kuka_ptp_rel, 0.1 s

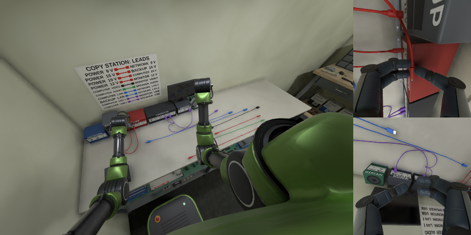R joints 17 24 118 -21 -102 -135, 583 -384 1106, 27 12 -95, -39 92 0, 16, tips 0 -17 130, 12 16 131, -12 16 131. L joints -13 26 79 -9 -44 -168, 750 80 944, 35 -6 -94, 93 -6 35, 5, tips 0 12 128, 12 -10 129, -12 -10 130. Torso joints 660. Base. Head -24 50. Camera 104 -33 1661, 58 -26 -77, -41 -91 0

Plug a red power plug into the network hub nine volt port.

R: PTP_REL {A1 -0.02, A2 0.05, A3 -0.14, A4 -0.02, A5 0.05, A6 0.03}
R: GRIP(15.9)
L: PTP_REL {A1 0.01, A2 0.13, A3 -0.46, A4 -0.03, A5 0.29, A6 0.05}
L: GRIP(0.0)
